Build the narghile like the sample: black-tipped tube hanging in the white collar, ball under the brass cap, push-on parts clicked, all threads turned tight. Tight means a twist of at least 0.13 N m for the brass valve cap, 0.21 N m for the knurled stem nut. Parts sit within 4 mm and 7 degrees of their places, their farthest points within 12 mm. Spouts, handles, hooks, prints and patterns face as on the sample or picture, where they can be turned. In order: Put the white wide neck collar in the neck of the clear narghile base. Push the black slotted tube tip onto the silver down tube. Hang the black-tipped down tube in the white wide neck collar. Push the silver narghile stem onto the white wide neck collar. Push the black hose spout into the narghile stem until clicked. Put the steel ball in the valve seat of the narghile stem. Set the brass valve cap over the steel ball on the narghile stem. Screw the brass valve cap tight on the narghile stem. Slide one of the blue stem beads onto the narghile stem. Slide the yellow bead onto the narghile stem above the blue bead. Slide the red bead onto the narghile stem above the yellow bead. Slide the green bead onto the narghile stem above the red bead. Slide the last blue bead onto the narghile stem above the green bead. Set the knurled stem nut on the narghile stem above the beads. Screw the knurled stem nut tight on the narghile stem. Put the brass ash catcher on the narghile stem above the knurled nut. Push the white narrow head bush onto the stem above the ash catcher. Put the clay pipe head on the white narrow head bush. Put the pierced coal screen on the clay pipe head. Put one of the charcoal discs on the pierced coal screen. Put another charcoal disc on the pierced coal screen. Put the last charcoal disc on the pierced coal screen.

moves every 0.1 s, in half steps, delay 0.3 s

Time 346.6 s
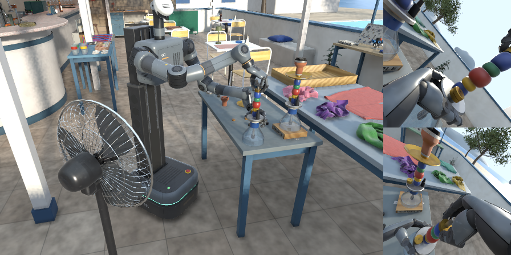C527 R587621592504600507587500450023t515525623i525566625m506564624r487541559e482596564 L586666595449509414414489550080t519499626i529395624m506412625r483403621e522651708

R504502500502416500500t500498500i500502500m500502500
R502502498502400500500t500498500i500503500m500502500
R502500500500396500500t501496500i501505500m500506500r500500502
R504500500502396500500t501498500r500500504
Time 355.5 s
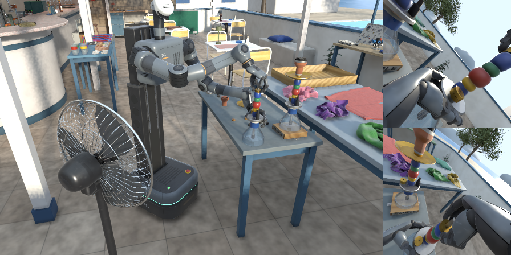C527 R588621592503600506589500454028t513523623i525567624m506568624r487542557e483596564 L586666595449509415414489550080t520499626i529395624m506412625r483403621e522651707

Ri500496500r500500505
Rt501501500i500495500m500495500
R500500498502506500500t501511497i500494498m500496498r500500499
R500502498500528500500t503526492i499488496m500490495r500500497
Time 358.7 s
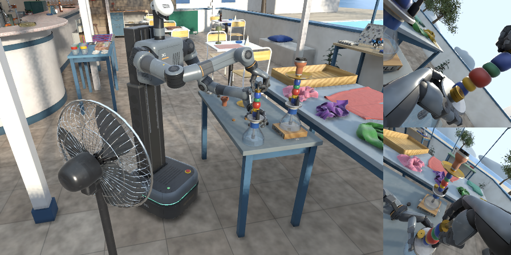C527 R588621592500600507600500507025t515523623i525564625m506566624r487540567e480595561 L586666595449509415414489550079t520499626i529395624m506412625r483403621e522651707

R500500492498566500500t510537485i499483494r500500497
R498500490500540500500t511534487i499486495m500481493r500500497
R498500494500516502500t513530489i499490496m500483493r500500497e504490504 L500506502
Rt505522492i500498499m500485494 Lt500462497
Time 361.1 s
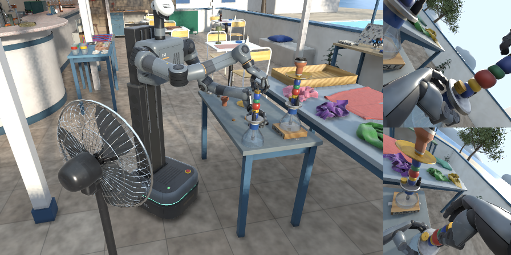C527 R588621592503600506589500454036t517520623i526573625m506573625r487540572e482595563 L587668595449509414414487550068t517495624i527411625m506411625r484412621e522651707

R500496502500410498500t500504500i500495500m500495500r500499496
R500496502500414498500t500510500 Li500498500
R498498502500430498500i500495500m500495500r500499497
R498498502500464500500t499505500i499495500m500495500
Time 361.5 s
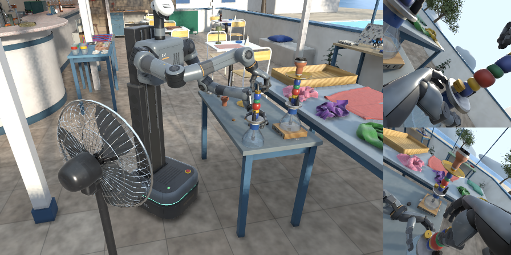C527 R588621593498600507598500520036t517520623i526573625m506573625r487541571e480594561 L586668595449509415414487550076t517499624i528407625m506407625r483408621e522651708

Rt498504500i500495500m500495500 Li500503501
Rt499506498i500496499m500497499r500500499 Li500504501
R496498498500510500500t501520494i499490497m500491496r500500497 Li500505501
R498498498500532500500t503531488i499485495m500486494 Li499506501
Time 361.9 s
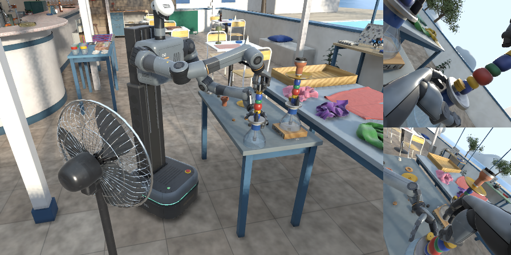C527 R588621593496600506578499562024t518527624i525568625m506568625r487540567e486592567 L587668595449509414414486550078t517499624i528403624m506407625r483408621e522651707

R498500498498554500500t502523491i499489496m500489495r500500497
R494500500498566500500t498487504i501507502m500506503r500500502 Li500505500
R494498500500572500500e475502475
R496498500500574500500
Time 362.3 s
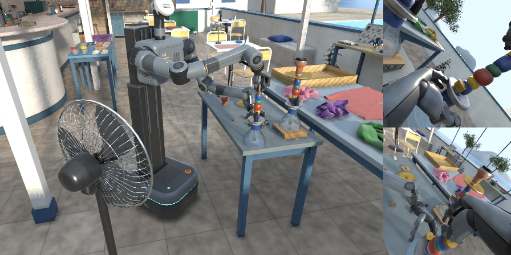C527 R589621592496600506584500554000t519544619i524557622m506558621r487540565e484592565 L587668595449509414414487550077t517499624i528405625m506407625r483408621e522651708

R498498502500574500500i500502501
R496500502500574500500t500497501
R496500500498572500500
R496500502498568500500 Li500498500
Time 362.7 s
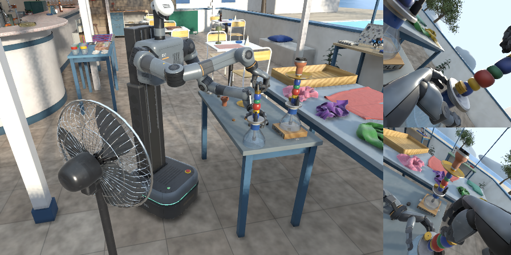C527 R588621592499600507600500504013t517533623i525563624m506563624r487541566e479593560 L587667595449509414414487550075t517499624i528409625m506407625r483408621e522651707

R498500502500554500500r500499500 Li500497500
R498500502500528500500
Rm500499500 Li500498500
Rm500498500
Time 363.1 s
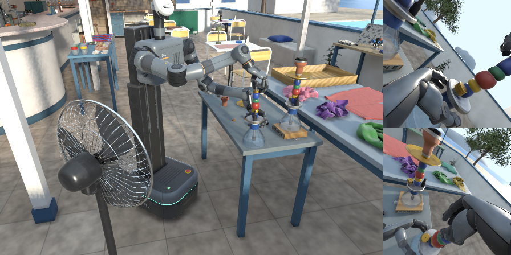C527 R588621592503600506588500453017t517530624i525563625m506564624r487541567e482594563 L587667595449509414414488550075t517499624i528409625m506407625r483408621e522651707

hold
hold
Rm500497499 Li500498500
hold
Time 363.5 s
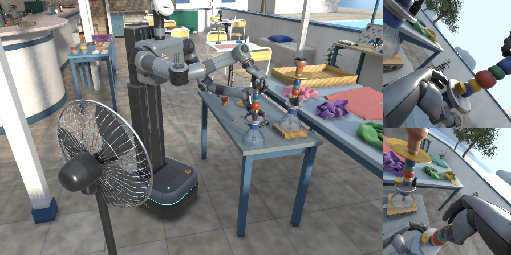C527 R588621592505600506582500442017t517530624i525563625m506565625r487540567e484594565 L586667595449509414414488550075t517499624i528408625m506407625r483408621e522651707

Rm500497499 Li500498499
hold
Rm500497499
Rt500497500i500504500m500500499
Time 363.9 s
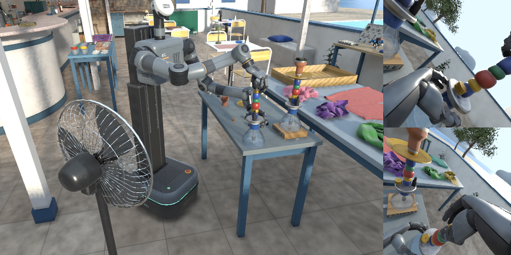C527 R588621592505600506582500442017t517530624i525563625m506564625r487540567e484594565 L586667595449509414414488550076t517499624i528407625m506407625r483408621e522651707

Rt500491500i501509500m500507499
Rt500491500i501509500m500509499
Rm500509499
R498498502500492500500m500506500 Li500501501
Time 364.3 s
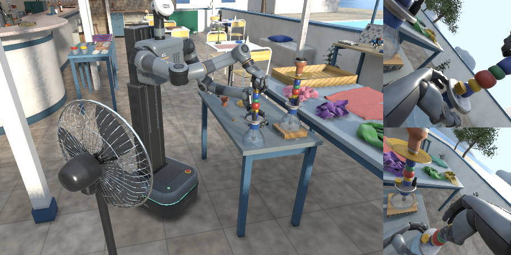C527 R588621592505600506582500442018t517530624i525564625m506564625r487540567e484594565 L586667595449509414414488550076t517499624i528407624m506407625r483408621e522651707

R500498502500464500500i500501500 Li500502501
R500498502500434500500m500500501e477492473 Li500504501
R500498502500418500500m500498500
R500498502502410500500m500497500 Li499506501
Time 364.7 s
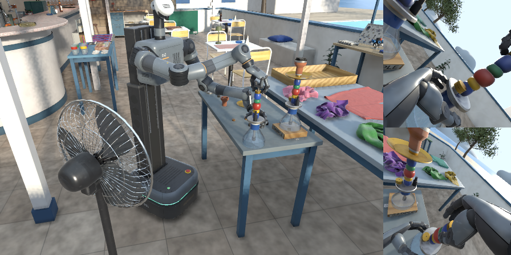C527 R588621592504600506583500444036t517521624i526572625m506575624r487540567e484594565 L587668595449509414414487550077t517499624i528404624m506407625r483408621e522651707

R500498504502406500500m500498500
R500498504500408498500t500504500i500497500m500498500 Li500504501
R500496504500414498500t500505500i500495500m500493500 Li500503500
R498496502500426498500t500501500m500490500 Li500503500
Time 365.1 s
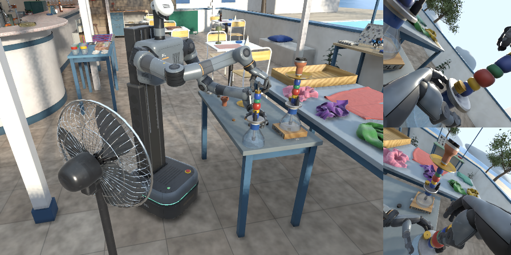C527 R588621592499600507600501499036t517521624i526573625m506574624r487540567e480593560 L587668595449509414414487550076t517499624i528406625m506407625r483408621e522651708

R498498500500456500500t499500500i500495500m500495500
R500500500500486500500i500495500m500495500
Rt498503499i500499500m500499500
R498500498498506500500t499515497i500496499m500494498r500501499
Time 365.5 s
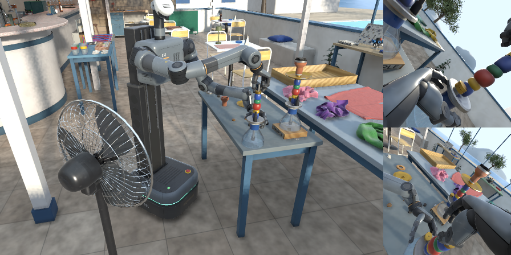C527 R588621593496600506581500558030t518522624i526569625m506568624r487540567e485591565 L587668595449509414414487550076t517499624i528406625m506407625r483408621e522651707

R498500496498530500500t501530491i499489496m500488495r500500497
R498500496498552500500t503542483i498481493m500482491 Li500505501
R496500498498566500500t503535483i499482493m500484492r500500497 Li500505500
R496500498498572500500t501517492i499489496m500493497r500500497
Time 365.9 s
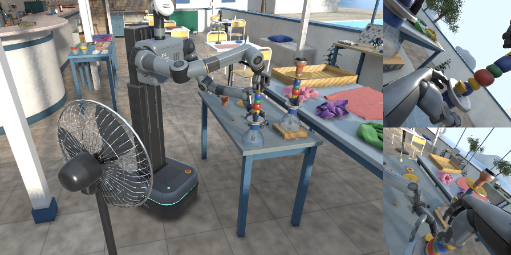C527 R588621593496600506578499562025t519522624i525565624m506563624r487540566e486591566 L587668595449509414414487550076t517499624i528406625m506407625r483408621e522651707

R496498500500572500500t498481507i501507503m500514507r500500503
R496498500500572500500 Li500501500
R496500500498574500500t498481506i501507502r500500502e508492506
R496500502498572500500i500503501r500500502
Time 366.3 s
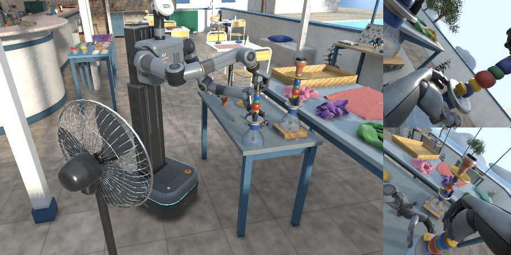C527 R588621592499600507598500520000t519549616i524557622m506549617r487540563e480592560 L587668595449509414414487550075t517499624i528409625m506407625r483408621e522651707

R496498502500568500500 Li500498500
R496498502500560500500r500500502
R498500502498534500500t500501501 Li500496500
hold
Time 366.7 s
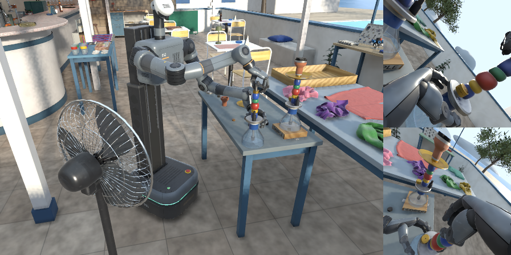C527 R588621592502600506594500467017t517530623i525564625m506563624r487540566e481592561 L586667595449509414414487550074t517499624i527411625m506407625r483408621e522651707

R498500502500502500500 Li500499500
hold
hold
Li500501500
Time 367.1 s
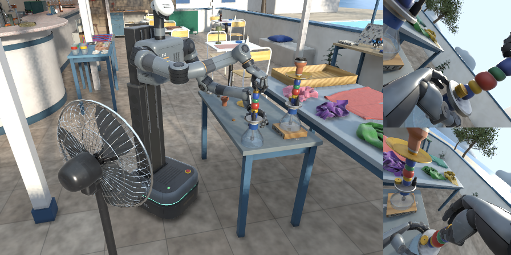C527 R588621592504600505582500442017t517530624i525564625m506564625r487541568e484592564 L587667595449509414414488550076t517499624i528407625m506407625r483408621e522651707

Rr500499499
Rt500494500i500505500m500505500
Rt500490500i501509500m500509500
hold
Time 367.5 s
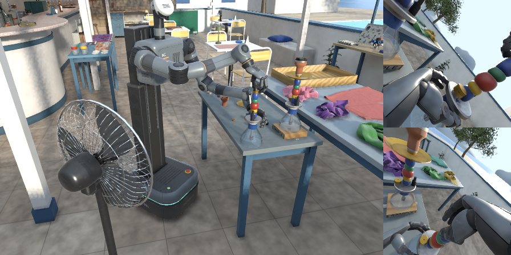C527 R588621592505600506581500442017t517530624i525564625m506564625r487541568e484592564 L586667595449509414414488550076t517499624i528406625m506407625r483408621e522651707

Rr500500499 Li500502501
R500498502500478500500m500502500
R500498504500446500500
R500500502500424500500r500500499 Li500502500
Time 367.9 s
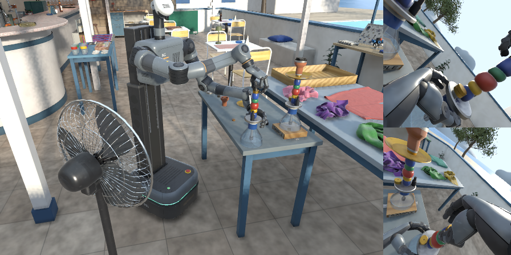C527 R588621592505600506581500442032t517523624i526571625m506571625r487540567e484592564 L586667595449509414414488550076t517499624i528406625m506407625r483408621e522651707

R502500502500412500500
R502500500500408500500
R502498500502408500500t500502500i500498500m500499500
R502498498502412500500t498502500i499494500m500495500r500500501
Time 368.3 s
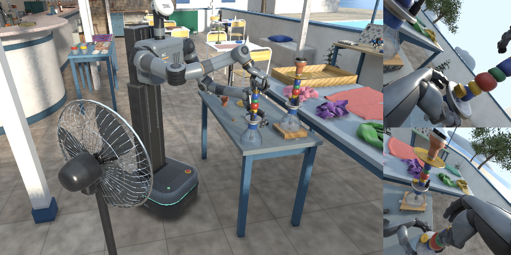C527 R588621592502600507596500473036t517521624i526573625m506573625r487540566e480593561 L586667595449509414414488550076t517499624i528407625m506407625r483408621e522651707

R502500496502416500500 Li500502500
R500500496502440500500i499494500m500495500
R500502498500474500500i500495500m500494500 Li500503500
Rt498508498i500496499m500497499r500500499
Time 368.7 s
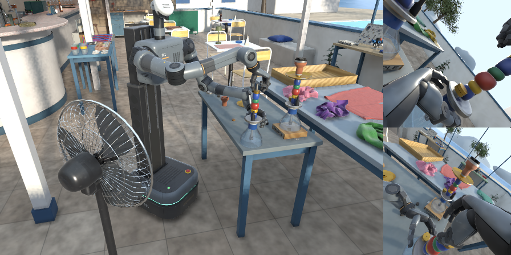C527 R588621593497600506591500540035t519519624i526571625m506572625r487540566e482592562 L586667595449509414414488550076t517499624i528406625m506407625r483408621e522651707

R500502496t500522495i499490497m500491497r500500497 Li500503500
R502502496500518502500t502537487i499483494m500485493
R502502498500542502500t503540482i498481492m500482491r500500497
R498502498500560500500t502526487i499487495m500487494r500500497e470502465
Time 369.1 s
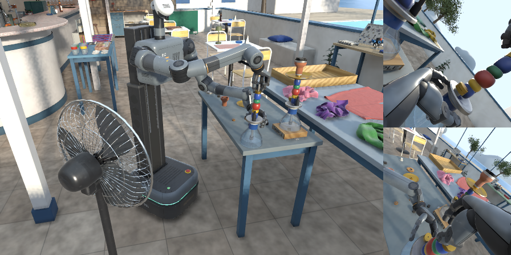C527 R588621593496600505577500563027t519521624i525564625m506565625r487540567e486590566 L587667595449509414414488550076t517499624i528407625m506407625r483408621e522651707

R498500496500568500500t497483507i501508503m500511506r500500503
R498500496500572500500t496477508i501508503
R498502498500574500500t497480506i501508502 Li500499500
R496502498500574502500t498489502i500504501
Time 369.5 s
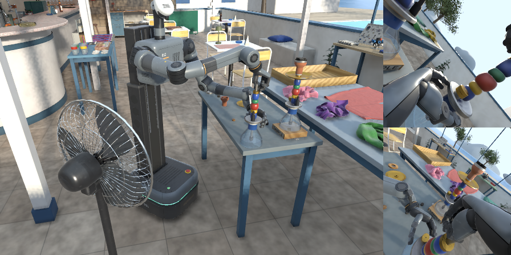C527 R588621593497600506589500546000t519547617i524556622m506550618r487540564e482591562 L587667595449509414414488550075t517499624i528409625m506407625r483408621e522651707

R496500498500574502500
R498498500500570500500t500499500
R498500502498566500500t500502500
R498500504498546500500 Li500499500
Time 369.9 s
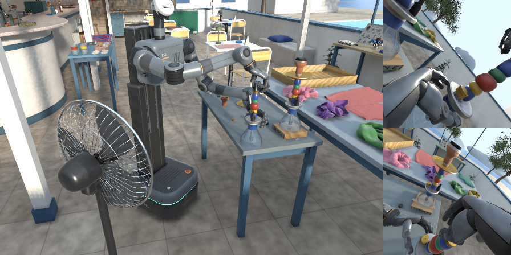C527 R588621592501600507599500486018t517528624i525564625m506563625r487540567e479591560 L587667595449509414414488550075t517499624i528408625m506407625r483408621e522651707

R498500504500520500500t500503500
hold
Rr500499499
hold
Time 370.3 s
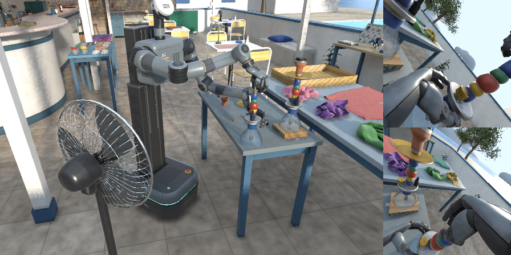C527 R588621592504600506583500444018t516529624i525564625m506563625r487541567e484591564 L586667595449509414414488550075t517499624i528408625m506407625r483408621e522651707

hold
hold
R498500504500500500500
hold
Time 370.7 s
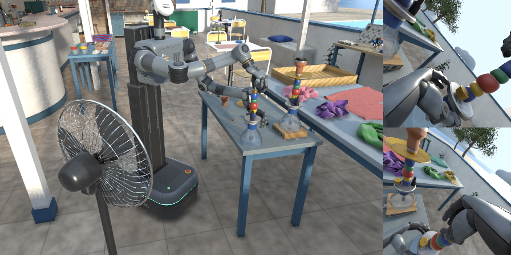C527 R588621591504600506581500442016t517530624i525564625m506563625r487540567e484591564 L586667595449509414414488550076t517499624i528407625m506407625r483408621e522651707

hold
hold
hold
hold
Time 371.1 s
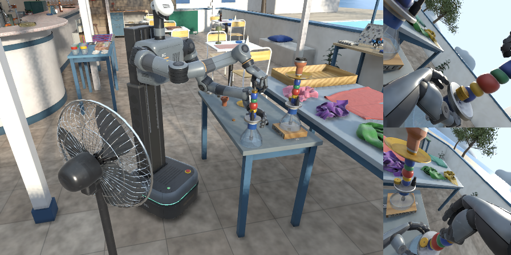C527 R588621592505600506581500442016t517530624i525564625m506563625r487540566e484591564 L586667595449509414414488550076t517499624i528407625m506407625r483408621e522651707

hold
hold
hold
Rr500500501
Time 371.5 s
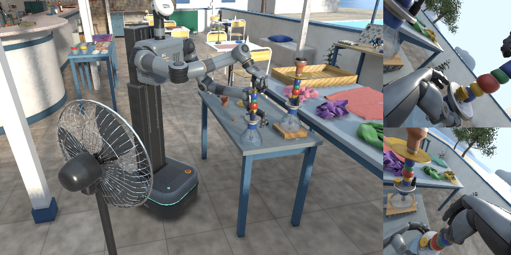C527 R588621592505600506581500442016t517530624i525564625m506563625r487540566e484591564 L586667595449509414414488550076t517499624i528407625m506407625r483408621e522651707

hold
Rt500498500i500501500m500502500
Rt500492500i501507500m500508500
Rt500490500i501509500m500510500r500499500
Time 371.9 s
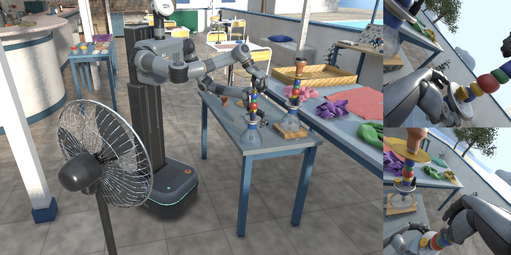C527 R588621592505600506581500442016t517530624i525564625m506563625r487540567e484591564 L586667595449509414414488550076t517499624i528407625m506407625r483408621e522651707

hold
R498500504500492500500r500499499
R500500504500466500500e487496485
R502500504500436502500
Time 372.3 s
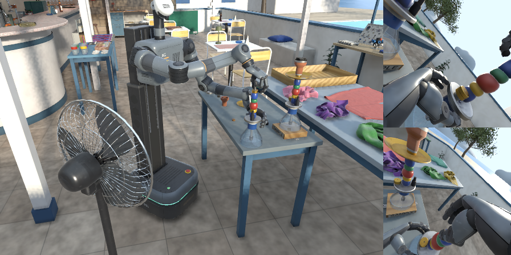C527 R588621592504600506581500442028t517525624i526569625m506569625r487541567e484591564 L586667595449509414414488550076t517499624i528407625m506407625r483408621e522651707

R500500502502418500500
R502498502502410500500
R502500504502408500500
R502498504502408498500t500505500i500495500m500497500
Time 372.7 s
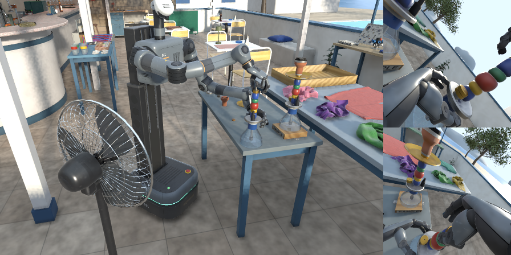C527 R588621592502600506593500464036t516521624i526573625m506573625r487540567e481590561 L586667595449509414414488550076t517499624i528407625m506407625r483408621e522651707

R502498500500412498500t499508500i499493500m500495500
R502500498500422498500m500495500r500501500
R502502498502454500500t499507499i499494499m500495500
Rt498505499m500495500
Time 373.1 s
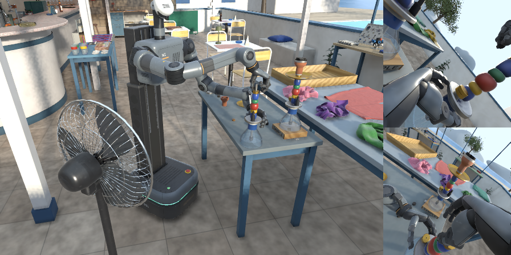C527 R588621593498600507595500531036t518520624i526572625m506573625r487540566e481591561 L586667595449509414414488550076t517499624i528407625m506407625r483408621e522651707

R498500494t499504499i500496499m500498499
R498500494498504502500t499512497i499493499m500495498r500500498
R500502496498526502500t500521493i499489497m500491496r500500497
R500502498498550500500t500521492i499489496m500490496
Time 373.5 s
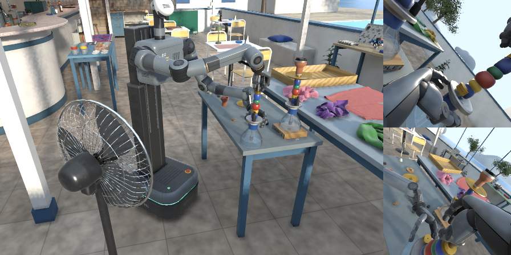C527 R588621593496600506577499563020t519529624i525564625m506566625r487541566e486589566 L587667595449509414414488550076t517499624i528407625m506407625r483408621e522651707

R498502496498564500500t497491503i500505501m500502502r500500502e466500465
R498500496500572500500t497482505 Li500501501
R498500498500574500500t499485504
R498502498500574502500t499490502m500502501 Li500502501
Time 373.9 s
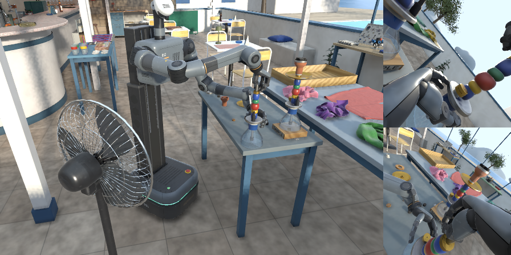C527 R588621593497600506588500547000t519545619i524556623m506558621r487541564e482590563 L587667595449509414414488550076t517499624i528406624m506407625r483408621e522651707

R498500498500572500500t499495501 Li500502500
R498498500500572500500t500499500
R496500502500570500500t500501500r500499500
R496500504498560500500e523492523
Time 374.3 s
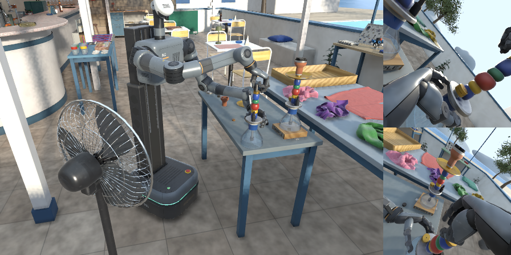C527 R588621592500600507600500494016t517530623i525563624m506563625r487541567e479590559 L587667595449509414414488550076t517499624i528406625m506407625r483408621e522651707

R498500504498536500500 Li500499500
R498500502500514500500t500501500
hold
hold
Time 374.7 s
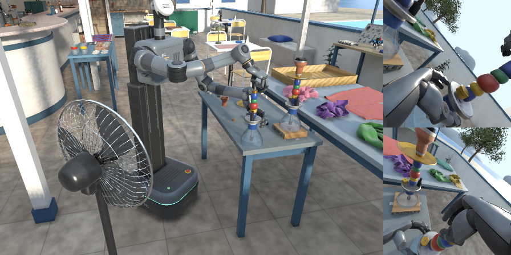C527 R588621592504600506585500447017t517529624i525563624m506563625r487541567e483589563 L586667595449509414414488550075t517499624i528408625m506407625r483408621e522651707

hold
R500500506r500499499
hold
hold
